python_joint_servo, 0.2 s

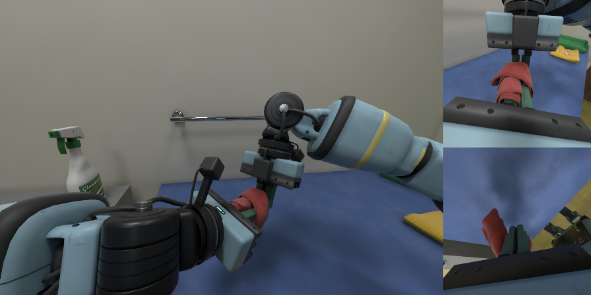R joints 142 33 -80 87 -60 102 114, 521 -130 143, -22 23 -95, -78 -62 3, 4. L joints 134 23 -84 122 37 -53 -120, 511 -108 160, 57 -75 -33, -81 -57 -13, 5. Torso joints 213. Base. Head -8 18. Camera 266 -13 374, 94 -13 -31, -14 -99 0
right.servo_j([2.478, 0.574, -1.401, 1.526, -1.050, 1.782, 1.990])
right.gripper.move(0.004)
left.servo_j([2.332, 0.399, -1.458, 2.134, 0.654, -0.917, -2.099])
left.gripper.move(0.005)
torso.move(0.213)
base.move(0.000, 0.000, 0.000)
head.move(-0.140, 0.315)

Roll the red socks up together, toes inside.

right.servo_j([2.520, 0.560, -1.430, 1.559, -1.127, 1.790, 2.027])
left.servo_j([2.222, 0.417, -1.446, 2.156, 0.426, -0.868, -2.055])
left.gripper.move(0.007)
